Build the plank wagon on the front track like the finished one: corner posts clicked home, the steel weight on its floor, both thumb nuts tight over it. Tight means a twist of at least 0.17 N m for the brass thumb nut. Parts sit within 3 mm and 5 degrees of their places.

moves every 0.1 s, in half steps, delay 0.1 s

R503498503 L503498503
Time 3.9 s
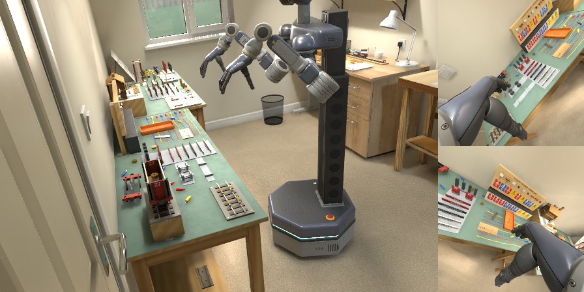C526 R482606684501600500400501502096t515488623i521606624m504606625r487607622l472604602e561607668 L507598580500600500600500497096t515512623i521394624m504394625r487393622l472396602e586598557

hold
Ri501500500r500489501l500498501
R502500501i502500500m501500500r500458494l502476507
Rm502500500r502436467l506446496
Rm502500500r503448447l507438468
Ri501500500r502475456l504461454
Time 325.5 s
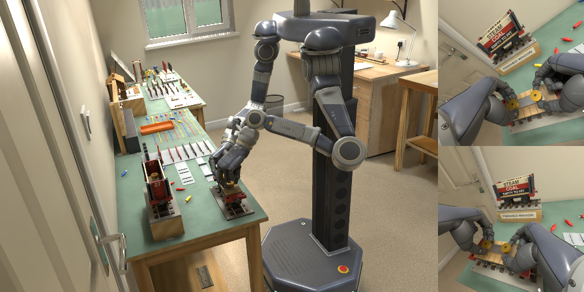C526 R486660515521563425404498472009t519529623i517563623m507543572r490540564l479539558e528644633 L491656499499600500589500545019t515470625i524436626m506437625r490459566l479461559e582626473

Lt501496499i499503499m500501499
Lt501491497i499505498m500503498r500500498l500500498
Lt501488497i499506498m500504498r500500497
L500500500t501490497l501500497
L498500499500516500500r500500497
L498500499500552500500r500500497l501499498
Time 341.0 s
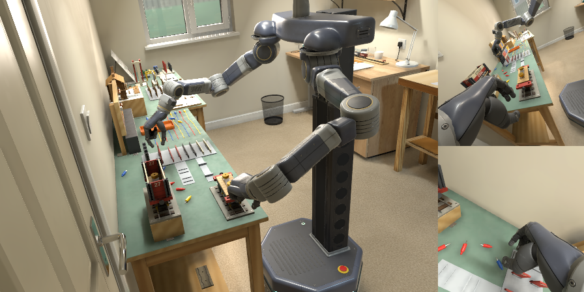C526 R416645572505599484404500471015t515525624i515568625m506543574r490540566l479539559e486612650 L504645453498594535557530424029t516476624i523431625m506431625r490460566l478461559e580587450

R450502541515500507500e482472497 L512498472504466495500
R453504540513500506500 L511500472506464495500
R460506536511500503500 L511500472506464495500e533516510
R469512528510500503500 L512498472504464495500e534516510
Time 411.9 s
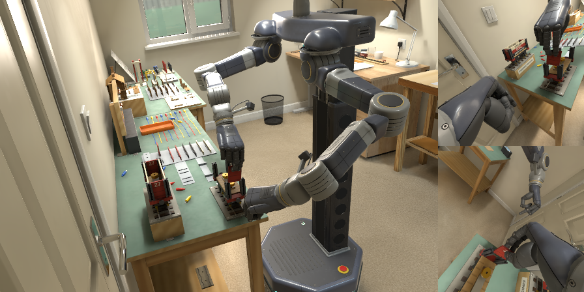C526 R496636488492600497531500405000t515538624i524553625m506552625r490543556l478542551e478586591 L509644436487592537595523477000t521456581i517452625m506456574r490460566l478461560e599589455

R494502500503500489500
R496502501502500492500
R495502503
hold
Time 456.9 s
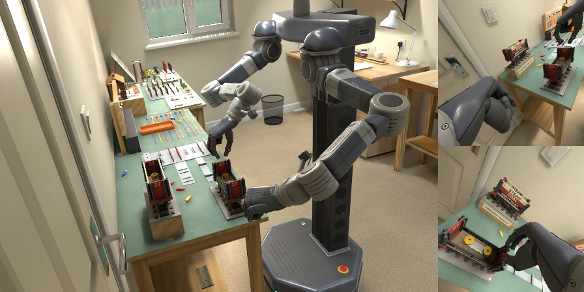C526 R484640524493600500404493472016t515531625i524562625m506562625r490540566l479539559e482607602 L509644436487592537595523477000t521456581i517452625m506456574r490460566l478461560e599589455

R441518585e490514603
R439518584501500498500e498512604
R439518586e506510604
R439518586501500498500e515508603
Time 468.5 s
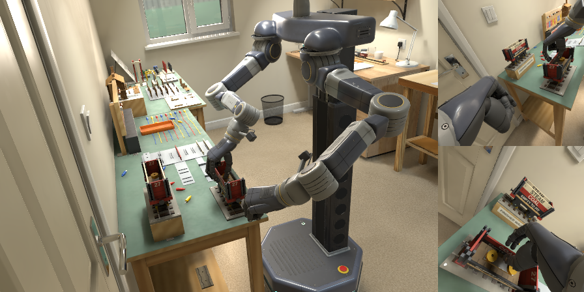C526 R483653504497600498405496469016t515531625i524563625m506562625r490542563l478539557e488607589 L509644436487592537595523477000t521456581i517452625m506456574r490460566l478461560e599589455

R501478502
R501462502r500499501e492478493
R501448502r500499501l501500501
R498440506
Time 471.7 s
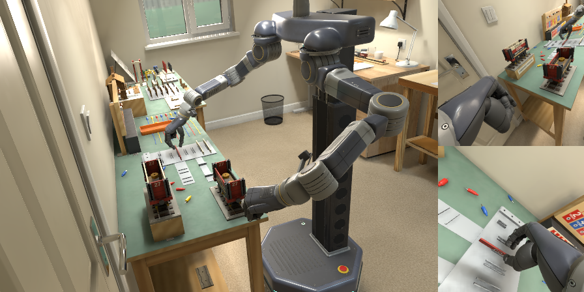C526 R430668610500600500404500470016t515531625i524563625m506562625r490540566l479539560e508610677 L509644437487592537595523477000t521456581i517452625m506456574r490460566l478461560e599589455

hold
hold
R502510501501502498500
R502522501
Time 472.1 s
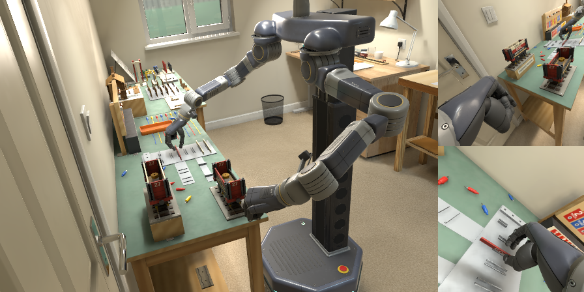C526 R430669610500600500404500471016t515531625i524563625m506562625r490540566l479539560e508611677 L509644437487592537595523477000t521456581i517452625m506456574r490460566l478461560e599589455

R502526501
R502520501
R502510501
hold
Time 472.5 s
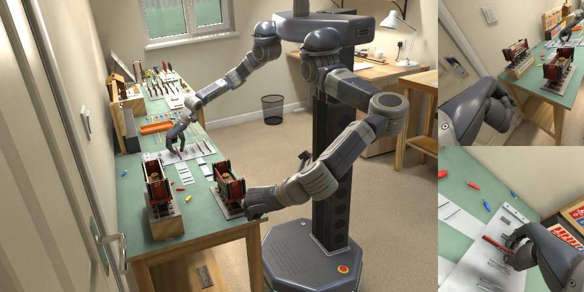C526 R430674610501600501404501471016t515531625i524563625m506562625r490540566l479539560e508613676 L509644437487592537595523477000t521456581i517452625m506456574r490460566l478461560e599589455

R501500502
hold
Rt500505500i500496500m500496500
Rt500506500i500495500m500495500
Ri500495500m500495500
Rt500506500i500495500m500495500
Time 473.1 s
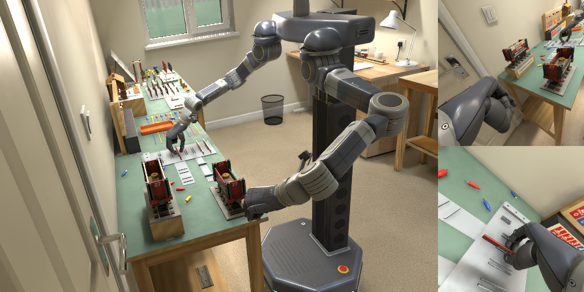C526 R430674610501600501404501471010t515534625i524560626m506560626r490540566l479539560e508613676 L509644437487592537595523477000t521456581i517452625m506456574r490460566l478461560e599589455

Rt500505500i500495500m500495500
Rt500505500i500494500m500495500
R502496501t500503499i500498499m500499499
R504482501t501508497i499498498m500497498r500500499l500500499
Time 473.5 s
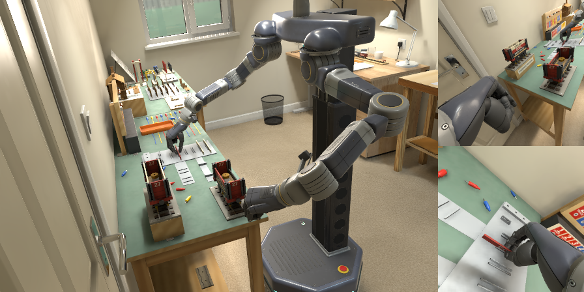C526 R430674610501600501404501471001t515538625i524555626m506555626r490540566l479539560e508613676 L509644437487592537595523477000t521456581i517452625m506456574r490460566l478461560e599589455

R504466499t501512496i499496498m500495497r500500497l500500497e491480508
R510450488t502513495i499495498m500494497
R519444472r500500497l501500497
R533452452i498494498r500500497l501501498
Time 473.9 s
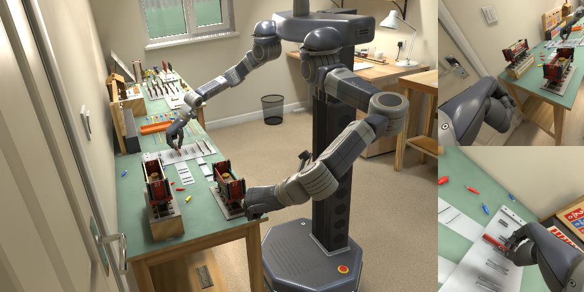C526 R431668609500600501404501471000t515540624i524555625m507555625r490540563l478539557e507610677 L509644437487592537595523477000t521456581i517452625m506456574r490460566l478461560e599589455

R545462432t501511496l501501498e475504478
R550468423501500502500m499494497r500500497l500500498e467508469
R553470420l500500498e462508459
R556470419r500501497l500500498e458508452
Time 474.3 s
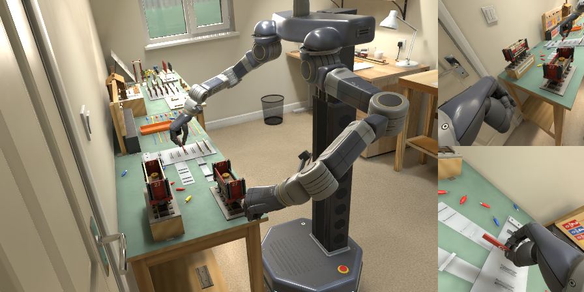C526 R440659595500600501404500471000t515540624i523555626m507555625r490540560l479540555e502611673 L509644437487592537595523477000t521456581i517452625m506456574r490460566l478461560e599589455

R556470419502498501500
R555470420r500501498l500501498
R553468420501500502500
R553468420e453498419
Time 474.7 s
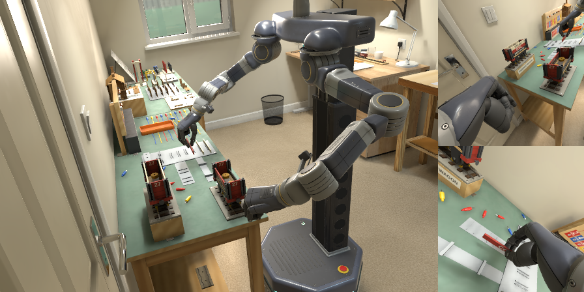C526 R452652577499600502404500471000t515540624i523555626m507555625r490541558l478540553e493613661 L509644436487592537595523477000t521456581i517452625m506456574r490460566l478461560e599589455

R556470419r500501499l500501499e455492413
R553470420502500501500e459490406
R553470420501500502500e467490400
R555470420r500502499e475488396
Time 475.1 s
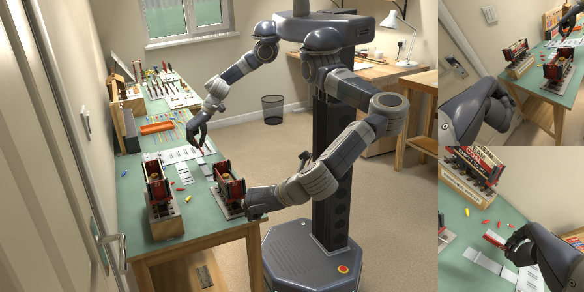C526 R463645559498600503404499471000t515540624i523555626m507555625r490542556l478542551e483612642 L509644436487592537595523477000t521456581i517452625m506456574r490460566l478461560e599589455

R555470420e482484394
R555468420502498501500e490480393
R553468420e499476391
R555470420499500502500e507474393
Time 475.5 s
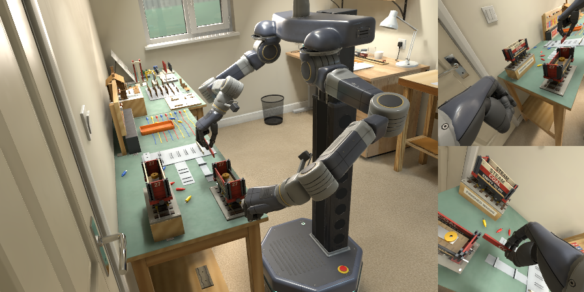C526 R475639540497600504404498471000t515540624i523555626m507555625r490543556l478542551e479608618 L509644436487592537595523477000t521456581i517452625m506456574r490460566l478461560e599589455

R555470420499500502500e516474396
R553468420e523470401
R552472424499500502500e530470407
R547486433e534480422
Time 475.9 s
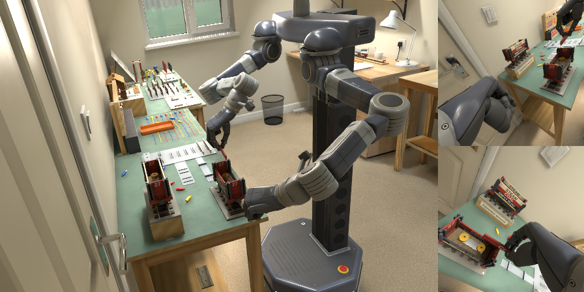C526 R486632522496600505404497471000t515540624i523555626m507555625r490543556l478542551e482602596 L509644436487592537595523477000t521456581i517452625m506456574r490460566l478461560e599589455

R539502447499500502500e532488441
R525524464e525500466
R515542479500498500500
R509544492500498500500
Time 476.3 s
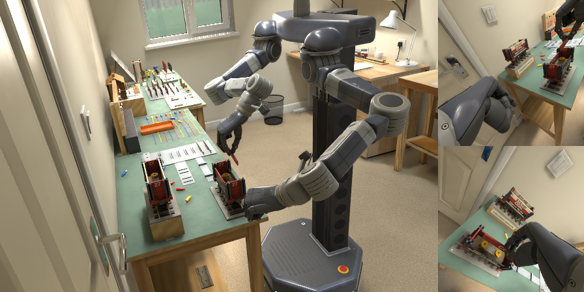C526 R495633509494600506404496471000t515540624i523555626m507555625r490543556l478542551e488599583 L509644436487592537595523477000t521456581i517452625m506456574r490460566l478461560e599589455

R504534501
R501518502
hold
hold
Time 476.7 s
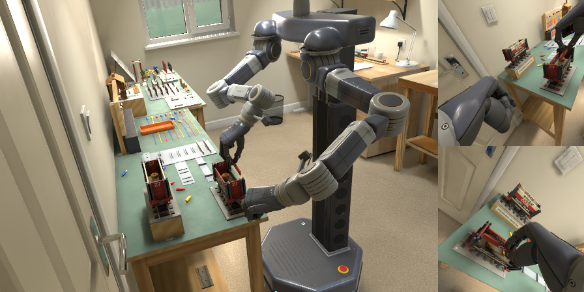C526 R495640508494600506404496471000t515540624i523555626m507555625r490543556l478542551e490603583 L509644436487592537595523477000t521456581i517452625m506456574r490460566l478461560e599589455

hold
R503504503499500502500
R505512506499498504500
R505514506
R501512502
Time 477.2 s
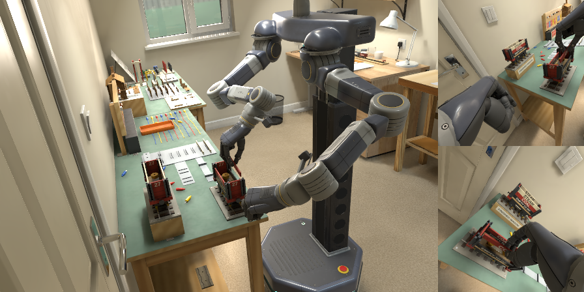C526 R496642508493600505405495470000t515540624i523555626m507555625r490543556l478542551e490604583 L509644436487592537595523477000t521456581i517452625m506456574r490460566l478461560e599589455

R502508501498500499500
R502506499
R502504499496500499500
R501504502492500498500
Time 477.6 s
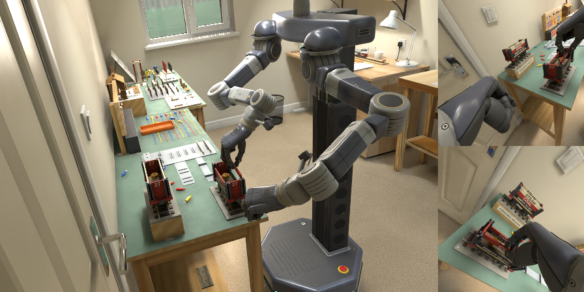C526 R496644508493600505405495470000t515540624i523555626m507555625r490543556l478542551e491605584 L509644436487592537595523477000t521456581i517452625m506456574r490460566l478461560e599589455

R501504504490500497500
R501506504492500498500
R503506505
R501504504
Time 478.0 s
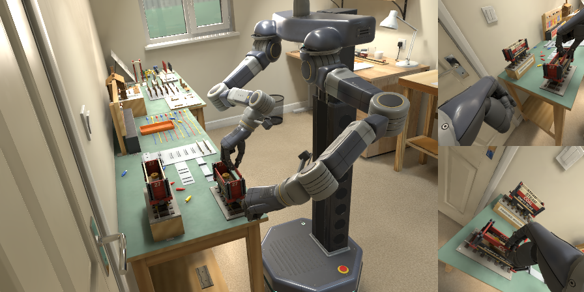C526 R496645508495600499405495470000t515540624i523555626m507555625r490543556l478542551e490607586 L509644437487592537595523477000t521456581i517452625m506456574r490460566l478461560e599589455

hold
hold
hold
hold
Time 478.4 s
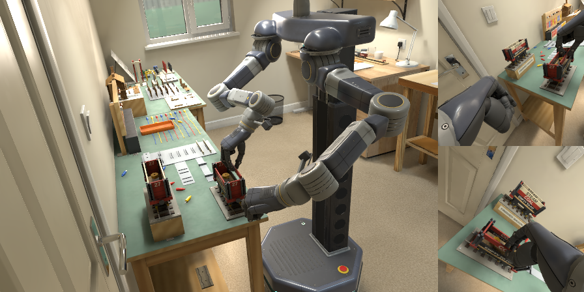C526 R496646508495600499405495470000t515540624i523555626m507555625r490543556l478542551e490608587 L509644436487592537595523477000t521456581i517452625m506456574r490460566l478461560e599589455

R501516504
R501532504e501508504
R501534502
R501524502
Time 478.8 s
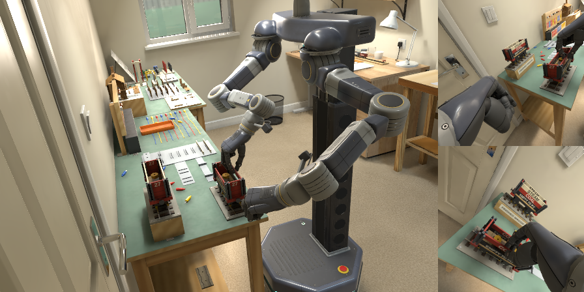C526 R496650508495600499405495470000t515540624i523555626m507555625r490543556l478542551e490609588 L509644436487592537595523477000t521456581i517452625m506456574r490460566l478461560e599589455

R501512502
hold
hold
Rt501508497i500495498m499495498
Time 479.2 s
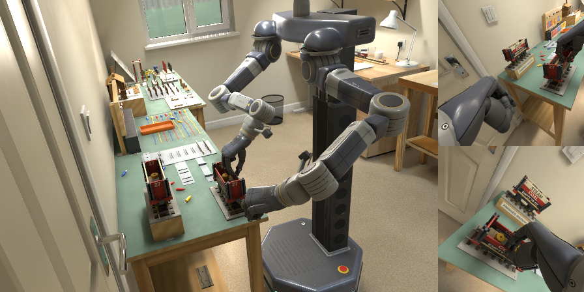C526 R496653508495600499405495470000t515540624i523555626m507555625r490543556l478542551e491610588 L509644436487592537595523477000t521456581i517452625m506456574r490460566l478461560e599589455

Rt500503499i500498499m500498499
Rt500499500i500501500m500501500
Rt500498500i499503500m500503500
Rt500497500i500504500m500504500
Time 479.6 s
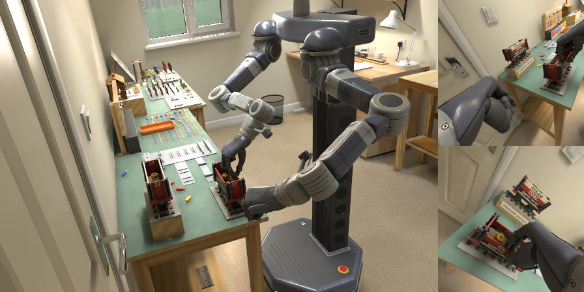C526 R496653508495600499405495470001t515539624i524555625m507555625r490543556l478542551e491610588 L509644436487592537595523477000t521456581i517452625m506456574r490460566l478461560e599589455

Rt500496500i500505500m500504500
Rt500494500i500505500m500505500r500498504l501498502
Rl500499503
Ri500502500r500498507l501498506
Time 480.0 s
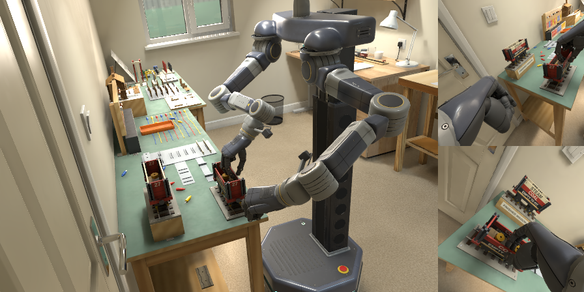C526 R496653508495600499405495470010t514535624i523561625m506560625r490543556l478541551e491610588 L509644436487592537595523477000t521456581i517452625m506456574r490460566l478461560e599589455

Rr500499504l500499504
hold
R501498502r500500502l500500502
R501494502
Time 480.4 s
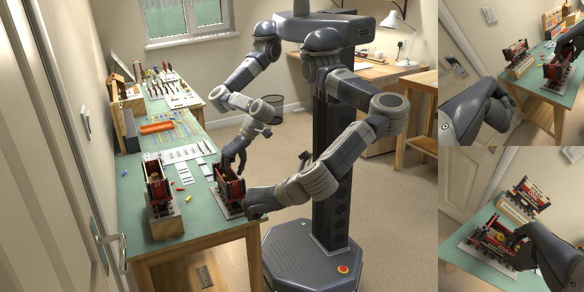C526 R496653508495600499405495470015t514532624i523562625m506562625r490541562l478539557e491610588 L509644436487592537595523477000t521456581i517452625m506456574r490460566l478461560e599589455

R501480502r500500502
R501462502r500500502l501500502
R501448502
R500442506r500499501
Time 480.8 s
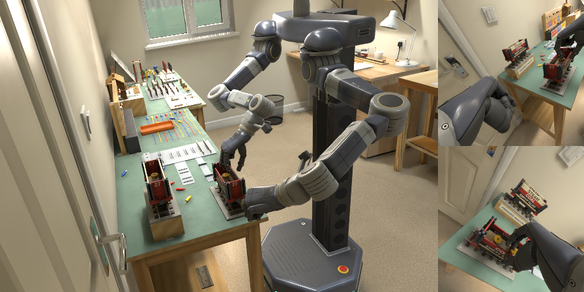C526 R496647508495600499405495470015t514532624i523562625m506562625r490541565l479539559e490609588 L509644436487592537595523477000t521456581i517452625m506456574r490460566l478461560e599589455

R497448518e485478502
R490462534e480486519
R481484557e476504545
R472504579501502498500e473518569
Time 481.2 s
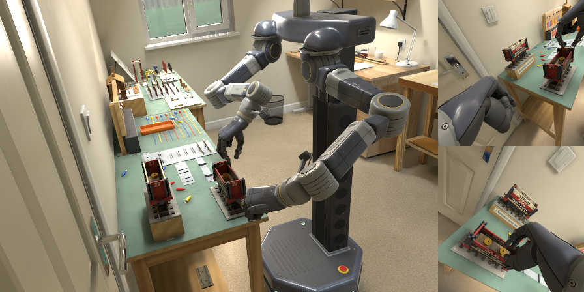C526 R494638513495600499405495470015t514532624i523562625m506562625r490540566l479539560e487605589 L509644436487592537595523477000t521456581i517452625m506456574r490460566l478461560e599589455

R468514593e476526587
R467518597501500498500e481526597
R467520597e488524603
R467520597e495520607
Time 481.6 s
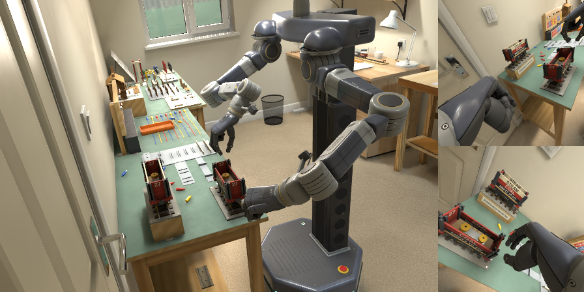C526 R487641533496600498405496471015t514532624i523562625m506562625r490540566l479539560e482610607 L509644437487592537595523477000t521456581i517452625m506456574r490460566l478461560e599589455

R467518597501500498500e503516609
R466518598e512512614
R466520600e521506617
R466520598502502499500e530500617
